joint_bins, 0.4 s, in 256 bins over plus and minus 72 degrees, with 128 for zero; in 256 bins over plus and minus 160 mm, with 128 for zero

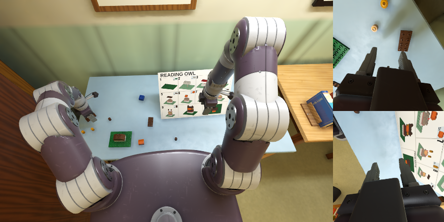R joints 9 27 27 110 1 16 -95, 388 -241 214, 0 0 -100, 100 -9 0, 49. L joints 26 57 46 42 1 35 94, 477 390 71, 0 -1 -100, 86 51 -1, 54. Torso joints 779. Base. Camera 8 -6 917, 48 -5 -88, -10 -99 0

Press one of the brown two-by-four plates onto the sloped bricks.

128 128 128 128 128 128 128 133 131 155 108 109 127 140 137 146 128 128 128 128
